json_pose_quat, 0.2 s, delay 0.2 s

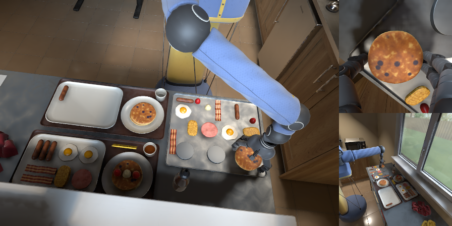R 793 195 26, -1 -1 -100, -76 -65 1, 119, tips 0 -72 177, 15 69 178, -15 71 179. Base. Camera 1116 -227 938, -51 6 -86, -1 100 7
{"arm": {"position": [0.793, 0.195, 0.026], "rotation": [0.005, 0.907, -0.421, -0.004], "gripper": 0.119, "thumb": [0.000, -0.072, 0.177], "index": [0.015, 0.069, 0.178], "middle": [-0.015, 0.071, 0.179]}, "base": [0.000, 0.000, 0.000]}

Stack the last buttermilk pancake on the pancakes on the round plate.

{"arm": {"position": [0.792, 0.195, 0.029], "rotation": [0.006, 0.907, -0.421, -0.003], "gripper": 0.101, "thumb": [0.000, -0.061, 0.178], "index": [0.015, 0.060, 0.179], "middle": [-0.015, 0.064, 0.179]}}
